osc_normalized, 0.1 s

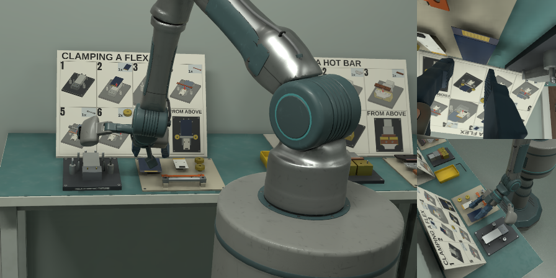R 639 217 55, 80 -4 -60, 9 99 6, 62. Camera -1053 498 727, 90 -25 -34, -24 -97 7

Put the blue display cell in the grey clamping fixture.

[-0.001, 0.000, -0.012, 0.000, 0.000, 0.000, -0.38]
